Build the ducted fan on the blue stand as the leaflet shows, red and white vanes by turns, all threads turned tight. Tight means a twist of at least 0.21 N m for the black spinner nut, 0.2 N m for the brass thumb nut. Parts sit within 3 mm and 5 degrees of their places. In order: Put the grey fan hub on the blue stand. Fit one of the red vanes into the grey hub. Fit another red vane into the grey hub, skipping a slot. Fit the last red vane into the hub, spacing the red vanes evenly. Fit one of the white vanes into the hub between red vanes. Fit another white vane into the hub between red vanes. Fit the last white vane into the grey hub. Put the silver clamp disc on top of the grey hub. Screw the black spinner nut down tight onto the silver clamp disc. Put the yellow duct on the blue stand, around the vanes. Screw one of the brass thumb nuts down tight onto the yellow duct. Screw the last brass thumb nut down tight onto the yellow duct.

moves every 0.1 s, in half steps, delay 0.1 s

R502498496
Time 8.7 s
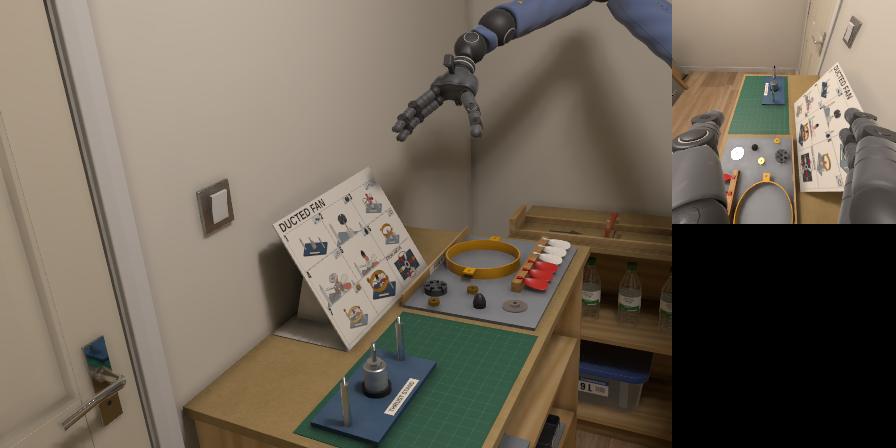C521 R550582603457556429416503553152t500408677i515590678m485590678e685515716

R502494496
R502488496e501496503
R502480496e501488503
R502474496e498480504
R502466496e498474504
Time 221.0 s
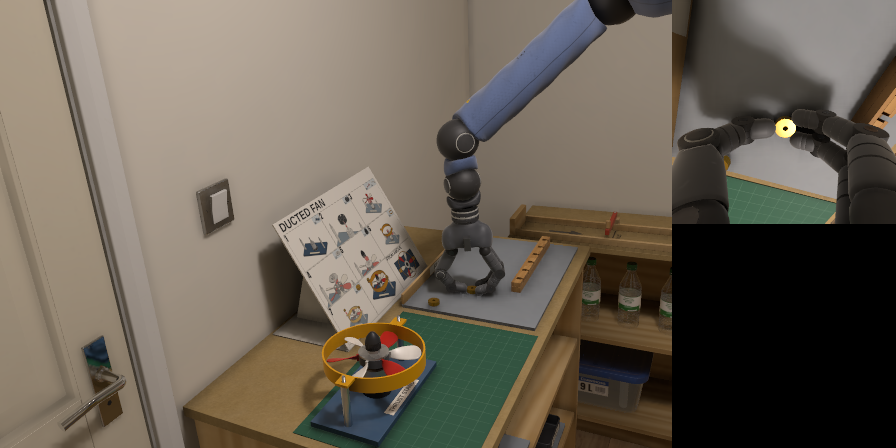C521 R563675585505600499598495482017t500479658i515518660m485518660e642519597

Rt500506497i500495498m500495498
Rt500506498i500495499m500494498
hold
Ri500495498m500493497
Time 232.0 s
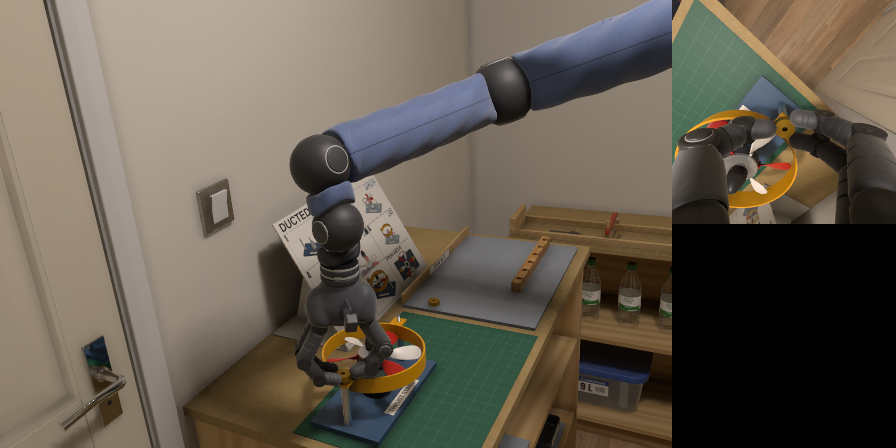C521 R490651473494600500400494505015t500479659i515516659m485517659e572552544

R500500496500584500500t500498500i500502500m500502500e485486490
R500498496500550500500t500497500i500503500m500503500
R501498498500518500500t500496500i500505500m500504500
hold
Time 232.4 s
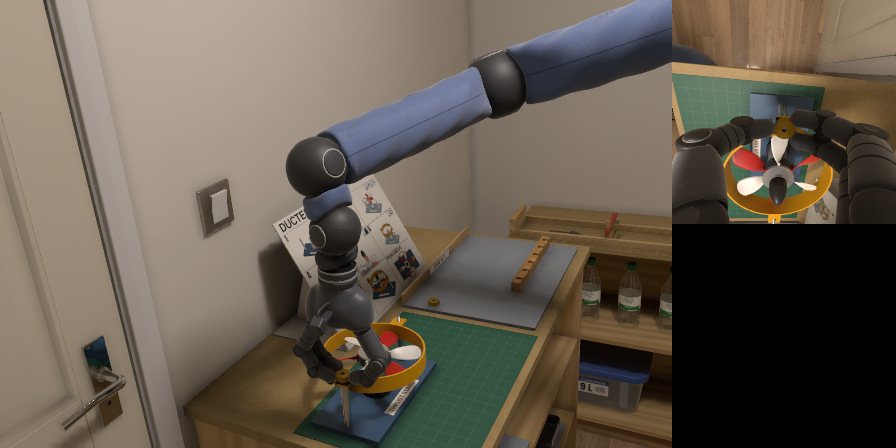C521 R490651473495600502413495549019t500477659i515518659m485519659e571550543

Ri500504500
R502496496502490501500i500503501m500502501
R502494496502456501500
R504494497501422498500
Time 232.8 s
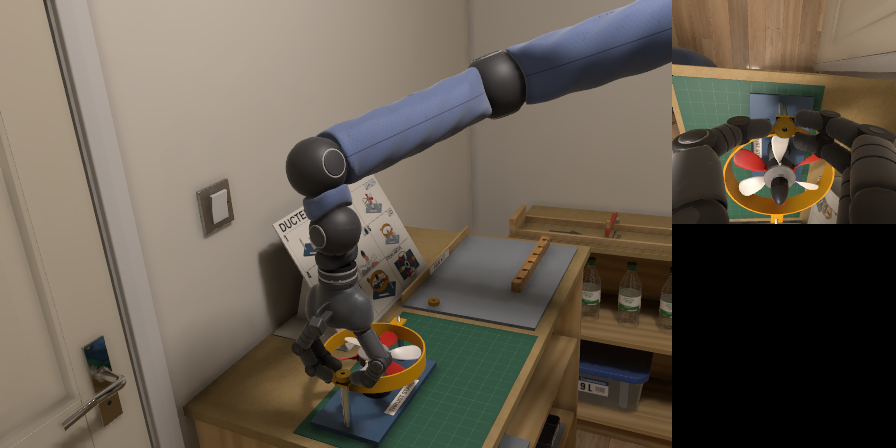C521 R490651473495600503411494545026t500474659i515523659m485523659e571550544

R503494499499406497500e499474511
R501494498498404499500
R500494500500404500500m500501500
R502496501500404500500i500501500
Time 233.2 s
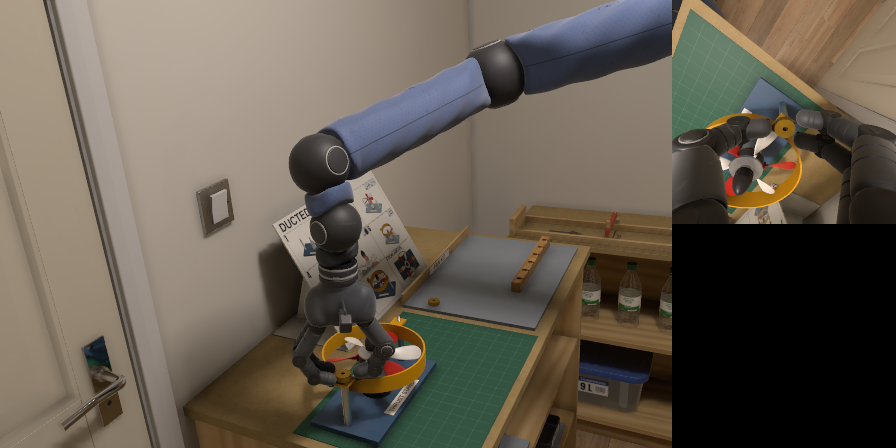C521 R490650473495600499402495479027t500474659i515523660m485523660e571544546

R501498498498404499500t500501500e494474503
R498496499498404499500
R499496497500404500500
R501498498500404500500
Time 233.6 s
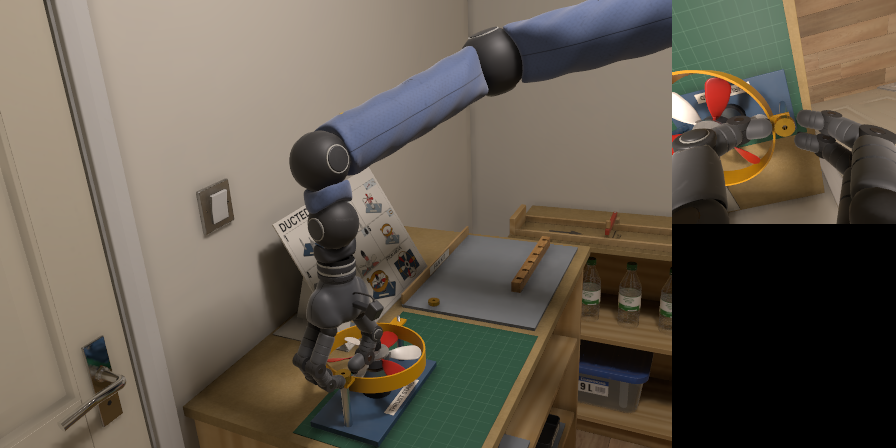C521 R490650473497600496440495420027t500475659i515524660m485524660e569538547

R499498497500402500500e486468493
R498498499500400500500
R498496499500400500500
R499496497501400498500
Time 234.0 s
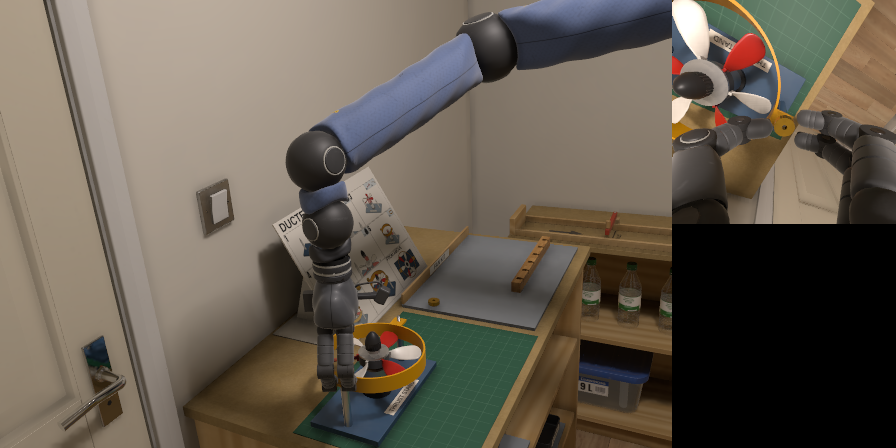C521 R489650474500600495499495400027t500475659i515524660m485524660e567533546

R500496496501400498500e474460475
R500498496500400500500
R499496497500398500500
R502496496501396498500
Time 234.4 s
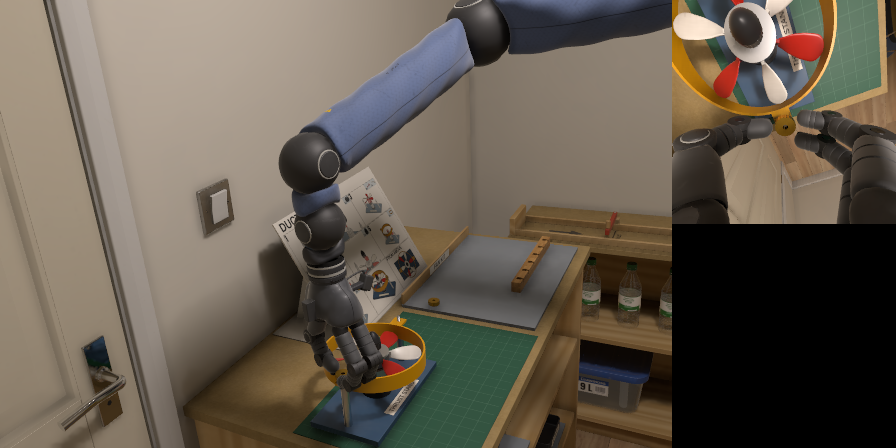C521 R489650473503600496566495425027t500475659i515524660m485524660e563525542

R500496496500396500500e476462472
R500498496498396499500
R500496496498394499500
R502496496500392500500e477458470
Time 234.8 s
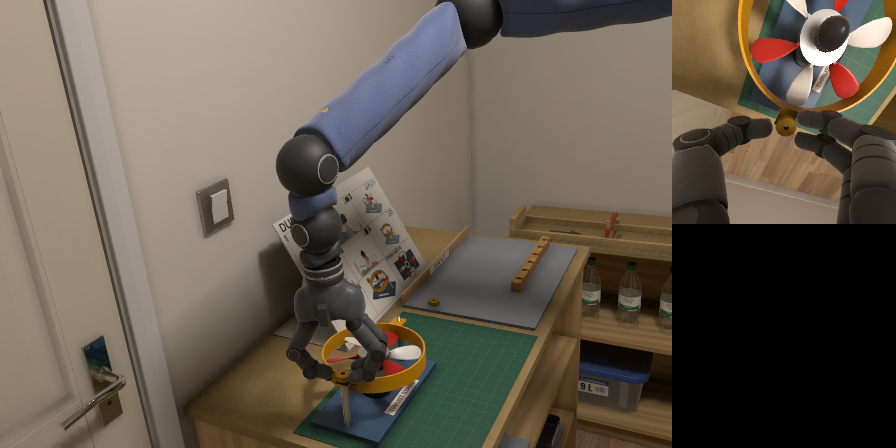C521 R489650473505600500600495492027t500475659i515524660m485524660e558516537

R503498495500392500500
R503496495500390500500
R504496497500390500500e485452472
R504496497500390500500
